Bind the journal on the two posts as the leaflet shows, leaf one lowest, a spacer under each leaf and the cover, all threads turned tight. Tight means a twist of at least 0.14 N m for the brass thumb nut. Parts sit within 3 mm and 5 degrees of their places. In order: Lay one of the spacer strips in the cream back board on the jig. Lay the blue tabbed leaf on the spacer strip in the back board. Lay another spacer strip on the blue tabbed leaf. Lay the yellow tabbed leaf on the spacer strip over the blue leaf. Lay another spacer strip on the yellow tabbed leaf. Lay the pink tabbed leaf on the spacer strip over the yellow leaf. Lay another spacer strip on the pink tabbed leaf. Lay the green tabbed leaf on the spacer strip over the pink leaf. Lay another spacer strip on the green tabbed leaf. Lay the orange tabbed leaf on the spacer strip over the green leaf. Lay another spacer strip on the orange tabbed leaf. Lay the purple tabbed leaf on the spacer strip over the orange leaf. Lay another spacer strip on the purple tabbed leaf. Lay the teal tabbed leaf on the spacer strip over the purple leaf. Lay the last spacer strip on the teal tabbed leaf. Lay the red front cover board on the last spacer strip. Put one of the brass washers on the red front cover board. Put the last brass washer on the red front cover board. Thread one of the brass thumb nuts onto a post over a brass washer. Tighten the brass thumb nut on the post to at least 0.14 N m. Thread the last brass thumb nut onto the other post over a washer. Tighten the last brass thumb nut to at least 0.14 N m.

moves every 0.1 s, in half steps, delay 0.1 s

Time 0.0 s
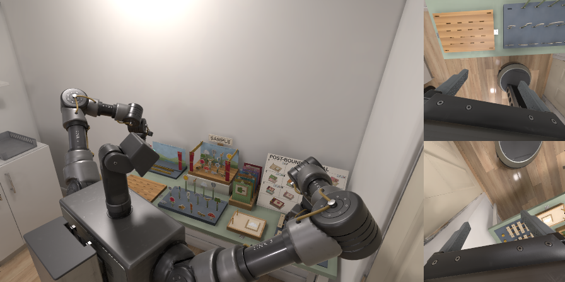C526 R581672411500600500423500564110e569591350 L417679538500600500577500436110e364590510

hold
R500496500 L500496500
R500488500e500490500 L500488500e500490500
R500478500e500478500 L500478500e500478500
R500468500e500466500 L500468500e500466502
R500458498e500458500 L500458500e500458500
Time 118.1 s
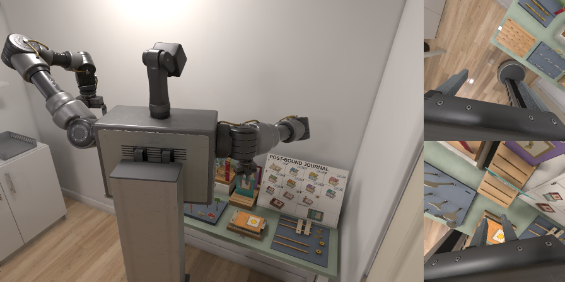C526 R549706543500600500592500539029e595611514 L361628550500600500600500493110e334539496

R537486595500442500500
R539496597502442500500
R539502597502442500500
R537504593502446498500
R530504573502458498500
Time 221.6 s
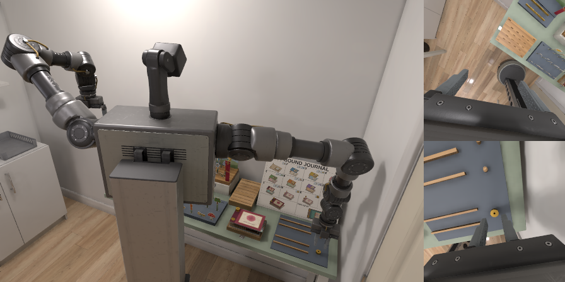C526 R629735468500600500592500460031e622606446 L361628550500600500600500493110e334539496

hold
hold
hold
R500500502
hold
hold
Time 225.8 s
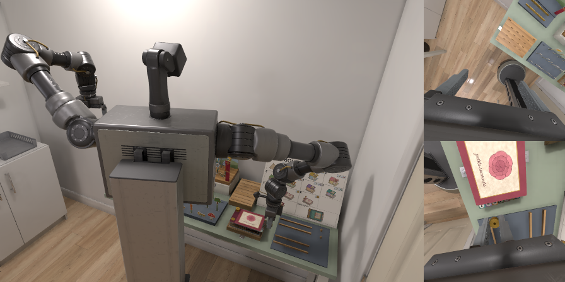C526 R572729492500600500529500596020e617621469 L361628549500600500600500493110e334539496

R382502550500398500500e430548626
R388500548500404500500
R401500543500416500500
R423500532500434500500
R447500520500456500500
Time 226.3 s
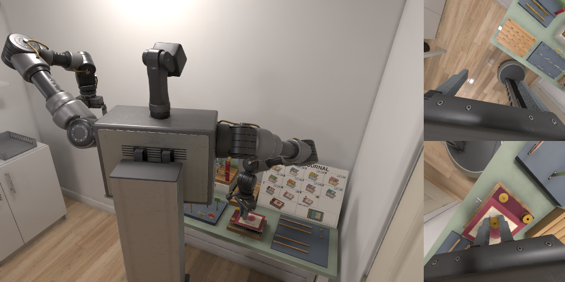C526 R543729505500600500445500584020e599634499 L361628550500600500600500493110e334539496

R474500511500476500500
R488500506500488500500
hold
hold
hold
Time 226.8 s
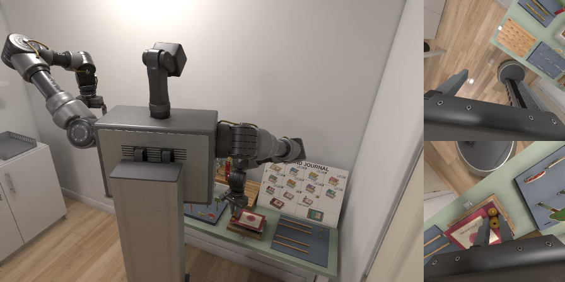C526 R536729508500600500427500568020e592636507 L361628550500600500600500493110e334539496

hold
hold
hold
R494502494500490500500
R488506488500480500500
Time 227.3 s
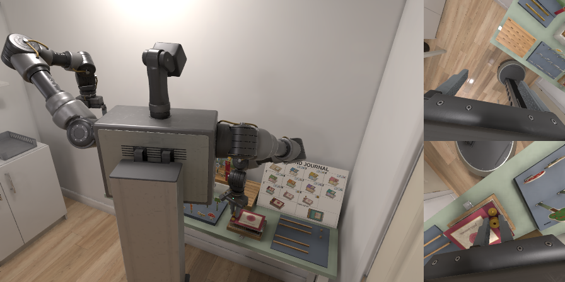C526 R535729508500600500427500568020e592636507 L361628550500600500600500493110e334539496

R486506486500480500500
R490506488500484500500
R494504492500490500500
R498504496
R500506500
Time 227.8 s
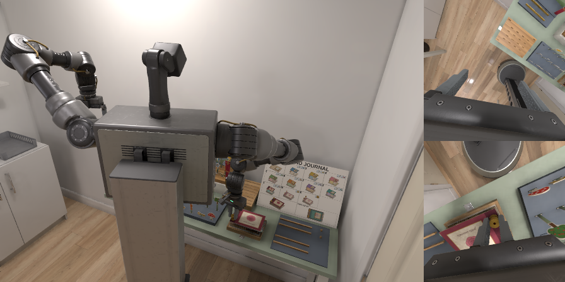C526 R533731505500600500418500557020e590638507 L361628550500600500600500493110e334539496

R502508500
R500506500
R500506500500502500500
R500504500500512500500
R500504500500528500500
